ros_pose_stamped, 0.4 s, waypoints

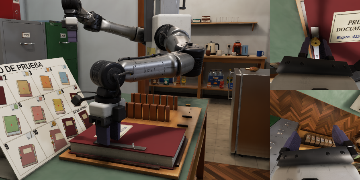R 508 102 330, 0 0 -100, 0 100 0, 94. L 385 760 72, 1 -1 -100, -69 -72 0, 32. Base. Camera 427 1434 340, -17 -97 -20, -99 17 0
right_pose: {position: {x: 0.5076, y: 0.1018, z: 0.3303}, orientation: {x: 0.000, y: -1.000, z: 0.000, w: 0.000}}
right_gripper: {position: 0.0940}
left_pose: {position: {x: 0.3848, y: 0.7602, z: 0.0721}, orientation: {x: 0.928, y: -0.372, z: 0.004, w: 0.001}}
left_gripper: {position: 0.0323}
base: {forward: 0.0000, left: 0.0000, turn_left: 0.000}

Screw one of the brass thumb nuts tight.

right_pose: {position: {x: 0.5076, y: 0.1016, z: 0.3303}, orientation: {x: 0.000, y: -1.000, z: 0.000, w: 0.000}}
left_pose: {position: {x: 0.3904, y: 0.7546, z: 0.0712}, orientation: {x: 0.928, y: -0.373, z: 0.004, w: 0.002}}
left_gripper: {position: 0.0003}
